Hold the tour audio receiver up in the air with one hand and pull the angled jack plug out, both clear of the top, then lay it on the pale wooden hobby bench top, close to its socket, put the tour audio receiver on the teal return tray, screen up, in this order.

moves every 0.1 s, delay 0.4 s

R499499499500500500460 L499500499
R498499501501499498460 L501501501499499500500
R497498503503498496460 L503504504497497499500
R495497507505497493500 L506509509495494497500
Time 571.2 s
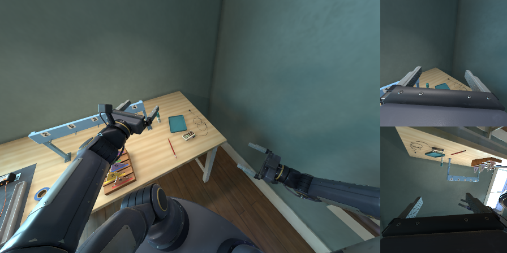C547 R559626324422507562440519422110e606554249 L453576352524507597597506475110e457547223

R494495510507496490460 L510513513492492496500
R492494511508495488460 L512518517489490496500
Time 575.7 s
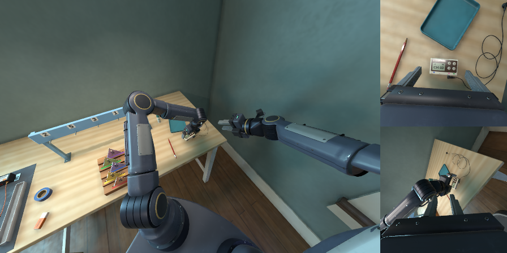C547 R537614358442556559559579484031e585543255 L498669390478593528578500562110e451574345

L499502500
hold
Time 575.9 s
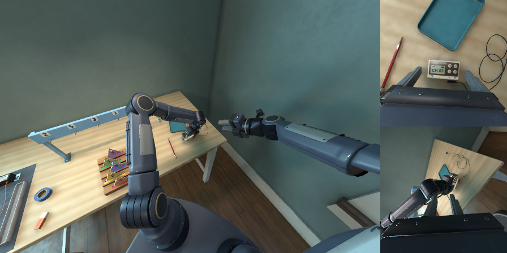C547 R537614358442556559559579484031e584543255 L498674392478593528578500563110e451577346

hold
L500499499500500500460
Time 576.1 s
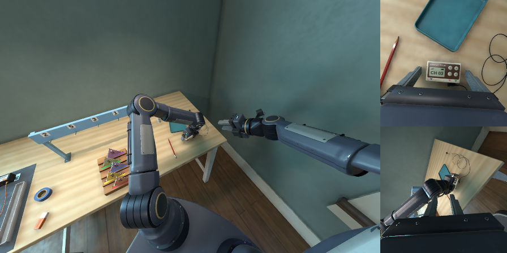C547 R537614358442556559559579484031e585543255 L497677392478593528578500563110e452579347

L500499499500500500460
L500499499500500500460
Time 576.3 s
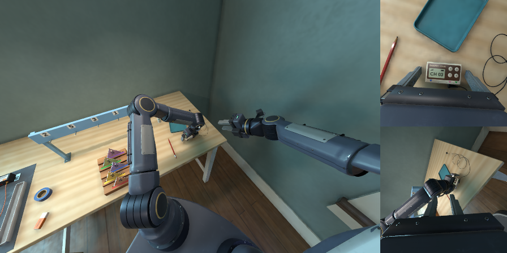C547 R537614358442556559559579484031e585543255 L497678393478593528578500563110e451579347

L500499499500500500460
L500499499500500500460
L500499499500500500490
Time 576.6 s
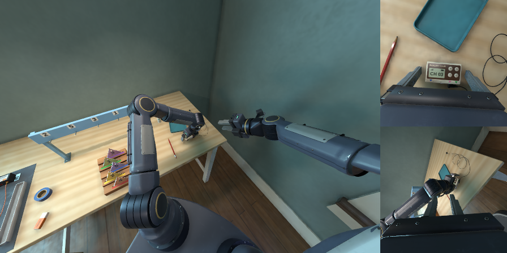C547 R537614358442556559559579484031e585543255 L497678393478593528578500562110e451579347

L500495499500500500490
L500488499500500500490
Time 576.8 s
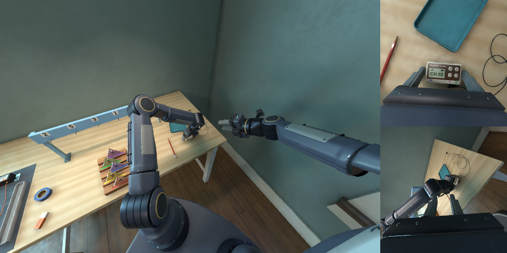C547 R537614358442556559559579484031e585543255 L497678393478593528578500562086e451579347

R497501501 L499480500499499497500
R492505507 L498474502497498492500e481492492
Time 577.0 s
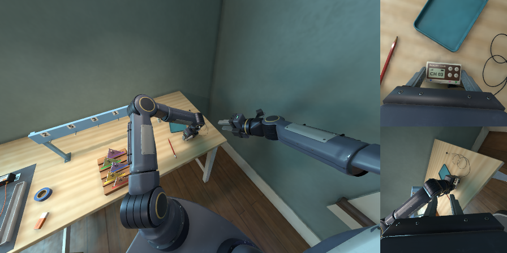C547 R537614358442556559559579484031e585543255 L497678393478593528578500563085e451579347

R485510514500501500500 L496473504496497488500
R479515520 L495478506494496486500
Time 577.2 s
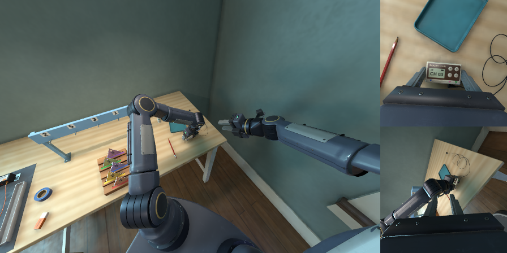C547 R537614358442556559559579484031e585543255 L497677393478593528578500563085e451579347

R475518525 L495481506494496484500
R473520528 L495483506494496483500
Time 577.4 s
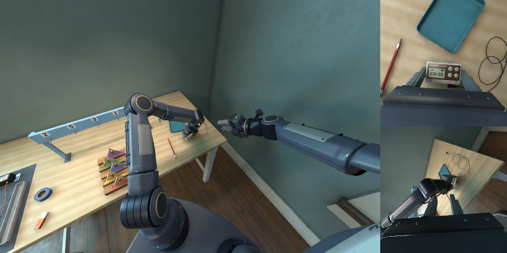C547 R536615358442556559559579484031e584543256 L497673393479594527578499563085e450577346

R472521528500501500500 L495484506494495484500
R471521528 L496485506494495485500
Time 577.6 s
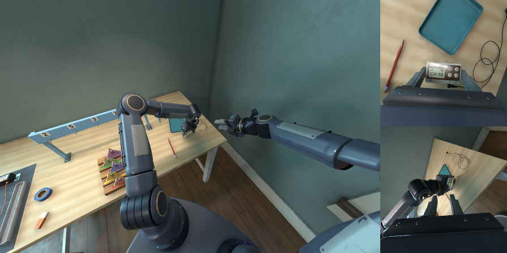C547 R532618362442556560559579483031e584545260 L496666394489597523575493565085e444575344

R471521529 L496484506494496485500
R473521529 L496485505495496485500
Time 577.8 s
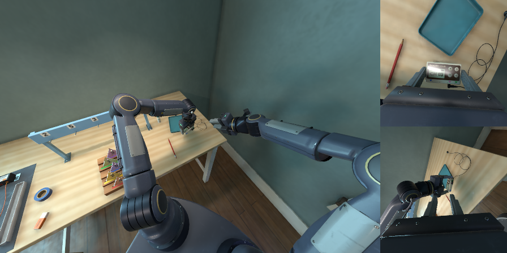C547 R527622369442556560559579483031e582548267 L495662396501598517572487568085e438574341

R474521527501501500500 L497487504495496487500
R476519524 L498489503496497490500
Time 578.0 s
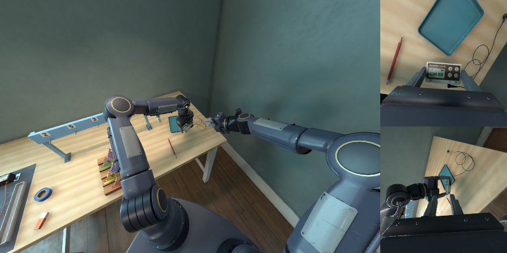C547 R521627375443556560559579482031e579552275 L494659397512598513568483572085e433575340

R482515518 L499493502498499494500
R488511513 L500496500
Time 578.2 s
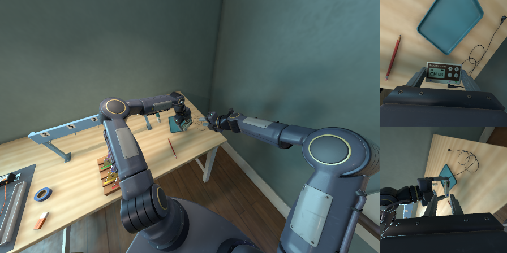C547 R514632382443556560559579482031e574557282 L493656399523597509563479574085e429577339

R493506507 L500498498500500499500
hold
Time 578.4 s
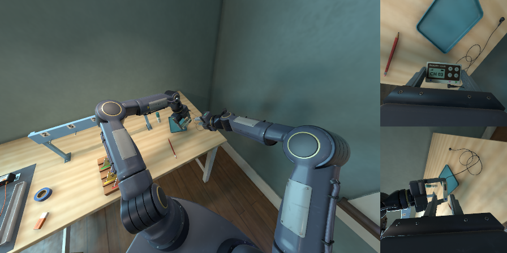C547 R509637388443556560559579482031e570562289 L492654400531595506559476577085e425579338

L500499499
L501499499
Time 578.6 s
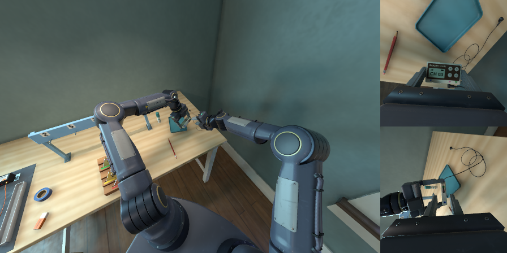C547 R505640392443556560559579482031e566566293 L492653400535594505558474578085e424580337

hold
hold
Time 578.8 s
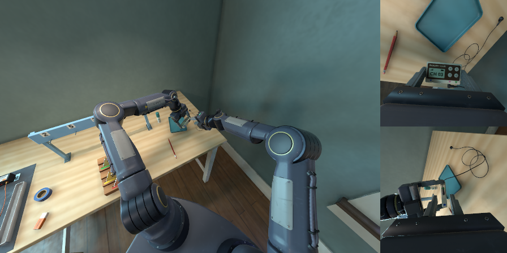C547 R504641393443556560559579482031e564568295 L492652400535593505558474578085e423580337

hold
hold
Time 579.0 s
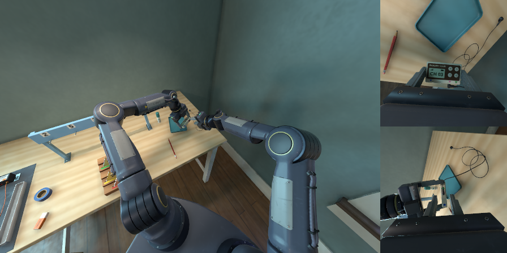C547 R504641393443556560559579482031e564569295 L492652400535593505557474578085e423580337

L501499498
R501499499
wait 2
R497503502
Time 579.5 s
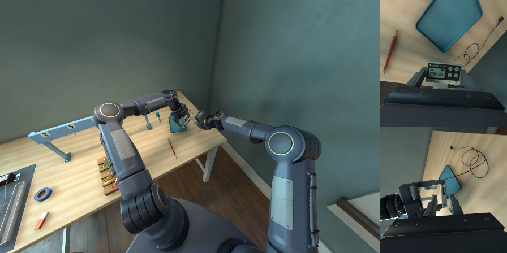C547 R504641393443556560559579482031e564569295 L492653400535593505558474578085e423580337

R493506506500500499500
R490509509
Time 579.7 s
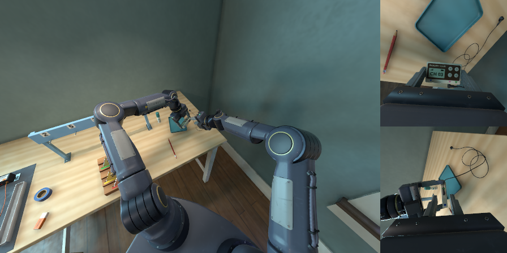C547 R504641393443556561559579482031e564569295 L492653400535593505558474578085e423580338

R489508509
R492507507
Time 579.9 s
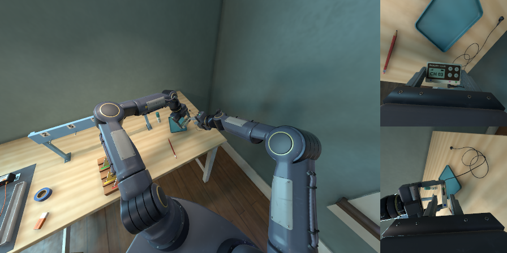C547 R504641394443556561559579482031e564569295 L492653400535593505558474578085e423580338

R494505505500500500500
hold
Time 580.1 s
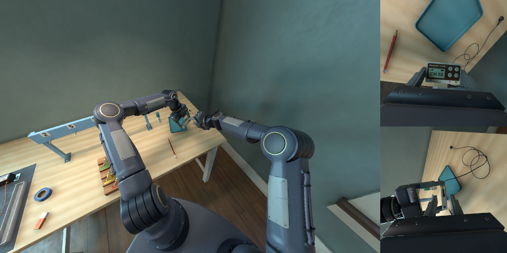C547 R502643396444557560560578482031e562570296 L492653400535593505558474578085e423580337

hold
hold
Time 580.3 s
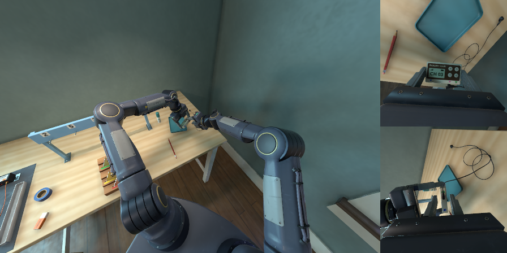C547 R500645398444557560560578482031e559573298 L492653400535593505558474578085e423580337

R500499499500500500469
R500499499
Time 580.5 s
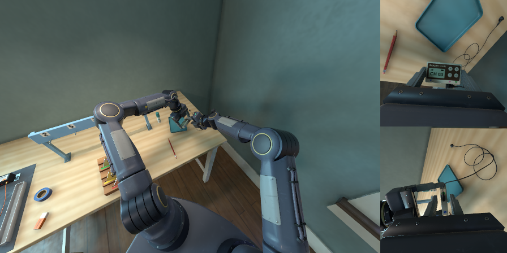C547 R498647399444557560560578482031e557574299 L492653400535593505558474578085e423580337

hold
hold
hold
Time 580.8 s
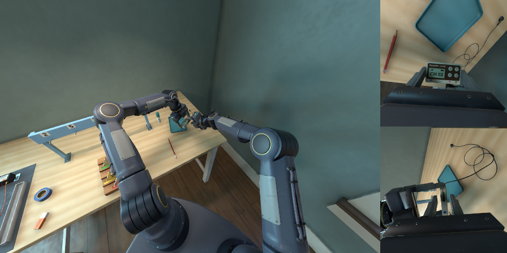C547 R498647399444557560560578482031e557575300 L492653400535593505558474578085e423580337

hold
hold
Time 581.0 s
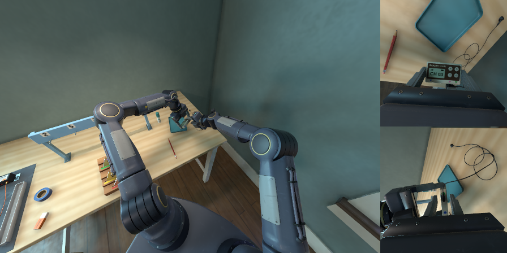C547 R498647399444557560560578482031e556575300 L492653400535593505558474578085e423580337

hold
R502498497
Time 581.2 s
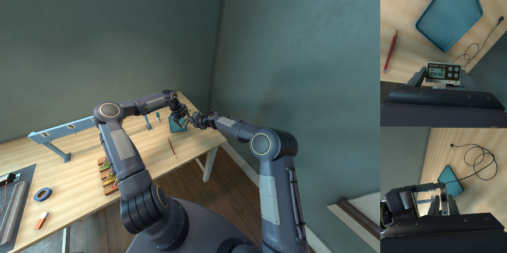C547 R498647399444557560560578482012e556575300 L492653400535593505558474578085e423580337

R504495495
R507492492
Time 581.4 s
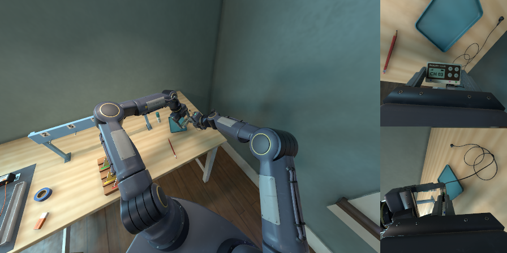C547 R498647399444557560560578482006e556575300 L492653400535593505558474578085e423580337

R508490490
R510489489
R511489488
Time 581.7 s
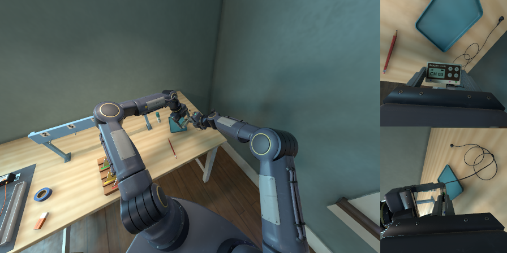C547 R499647399444557560560578482006e557575299 L492652400535593505558474578085e423580337

R508492490
hold
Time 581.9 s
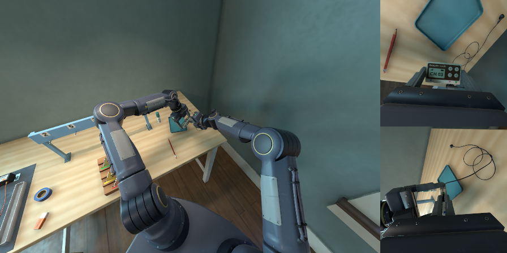C547 R500646398444557560560578482006e558573299 L493652400536593504558474577085e423580337

hold
hold
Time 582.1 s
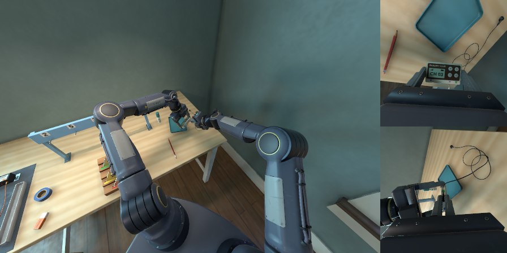C547 R502643396444557560560578482006e560571297 L492653400535593505558474578085e423580337

hold
R501502499498503500500 L496498503501499503500
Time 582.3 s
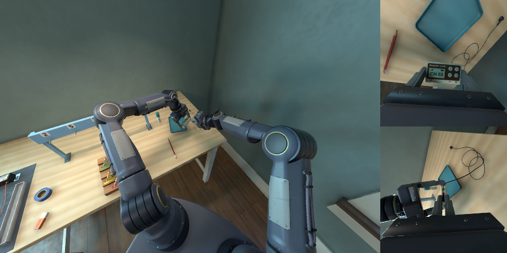C547 R503642394444557560560578482006e562569295 L492653400535593505558474578085e423580338

R501505500496506500500 L491498507501498506500
R501509500494509500500 L486499512502497509500
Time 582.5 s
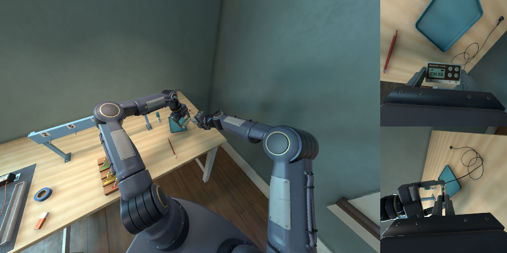C547 R503642394444557560560578482006e562569295 L492653400535593505558474578085e423580337

R502513501492512499500 L482499517502497512500
R502515502491514499500 L479498518503496514500
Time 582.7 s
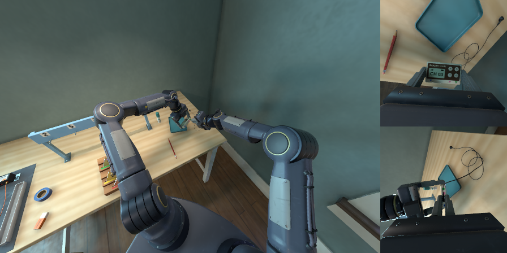C547 R503642394444557560560578482006e562569295 L492653400535593505558474578085e423580337

R502516502490515499500 L479498517503496516500
R502516502489515499500 L480498516504495517500
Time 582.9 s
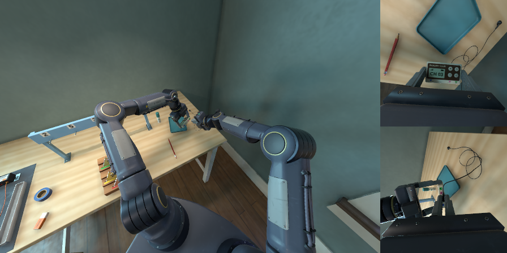C547 R504642394446558560559578478006e559568295 L491653401532594506558475578085e424580338

R503515502489515499500 L484498513504495517500
R502516502489515499500 L485497511503496517500
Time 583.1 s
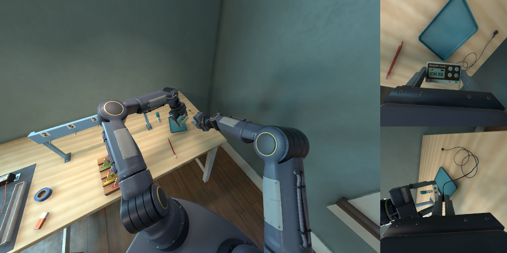C547 R504646395452563561557575467006e553567295 L486653406523597508558480579085e427579339

R502516503490515499500 L487497509503496516500
R502516503490515499500 L489498507504496515500
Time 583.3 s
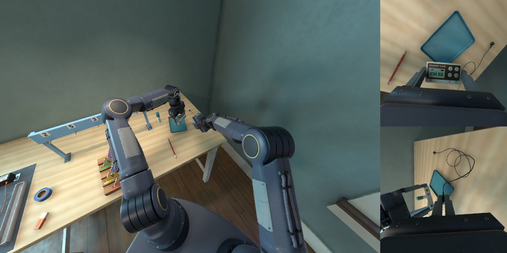C547 R504650395459568561553572455006e544567295 L481653410511599511557485581085e431578340

R502517502489515499500 L492498505503496513500
R501520502489515499500 L494497503502497510500
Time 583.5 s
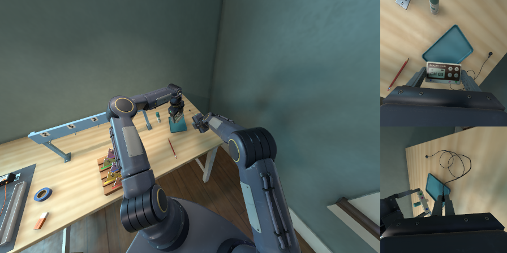C547 R505653396466573559548567444006e535570294 L478652413498599514556489582085e436577342

R501523502491514499500 L496497502502498507500
R501524501495508499500 L498498500501499504500
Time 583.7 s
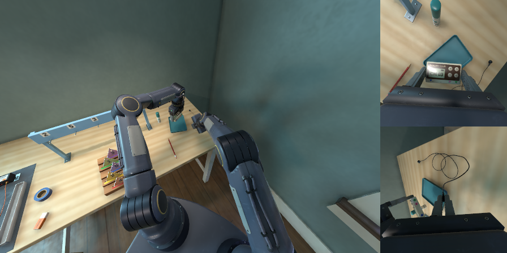C547 R505656397472577557543563436006e527574295 L475652415489598515555493584085e440576343

R501524499498503500500
R501519499
